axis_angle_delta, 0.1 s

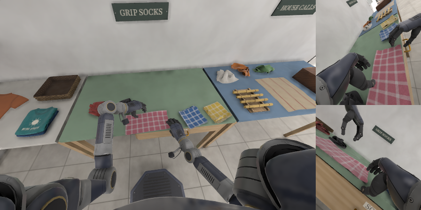R 425 -127 821, 65 19 -74, 71 21 67, 54, tips 15 12 124, 21 81 126, 4 81 125, -13 82 122, -28 83 109. L 503 59 904, 12 -17 -98, -52 82 -21, 44, tips 15 -17 125, 21 -76 125, 4 -76 125, -12 -77 122, -27 -79 109. Base. Camera 107 -9 1491, 61 -7 -79, -12 -99 0

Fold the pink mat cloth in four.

right position: 0.3 0.4 -1.0; rotation: 0.11 0.73 0.67 0.7; gripper: 5.4; thumb: 0.0 0.1 0.0; index: 0.0 -0.1 0.0; middle: 0.0 -0.1 0.0; ring: 0.0 0.0 0.0; little: 0.0 0.0 0.0
left position: 0.9 -2.6 0.0; rotation: 0.31 0.24 -0.92 6.8; gripper: 4.4; thumb: 0.0 0.0 0.0; middle: 0.0 0.0 0.0; ring: 0.0 0.1 0.0; little: 0.0 0.0 0.0
base: 0.0 0.0 0.0
